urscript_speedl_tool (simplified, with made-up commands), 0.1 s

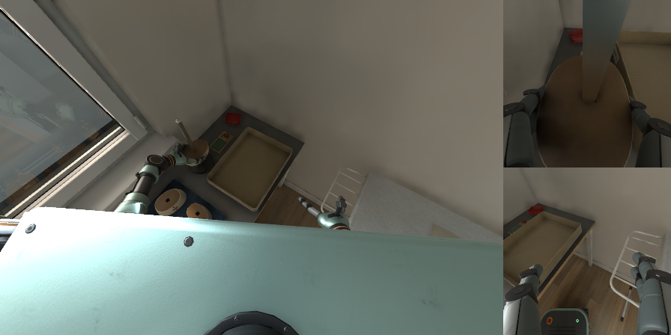R 259 624 170, 3 63 77, 100 1 -4, 126, tips 0 -75 146, 12 74 147, -12 74 147. L -302 778 470, 44 63 64, 83 0 -56, 102, tips 0 59 146, 12 -61 147, -12 -59 147. Base. Head 4 64. Camera 896, 0 90 44, 100 0 0

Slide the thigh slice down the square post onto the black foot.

right: speedl(in_tool([0.000, 0.000, 0.000, 0.00, 0.00, 0.00]), a=5)
right: rq_move(0)
right: set_thumb([0.000, 0.000, 0.000])
right: set_index([0.000, 0.000, 0.000])
right: set_middle([0.000, 0.000, 0.000])
left: speedl(in_tool([-0.059, 0.003, 0.050, 0.00, 0.00, 0.00]), a=5)
left: rq_move(78)
left: set_thumb([0.000, 0.000, 0.000])
left: set_index([0.000, 0.000, 0.000])
left: set_middle([0.000, 0.000, 0.000])
set_base([0.000, 0.000, 0.00])
set_head([0.00, 0.00])
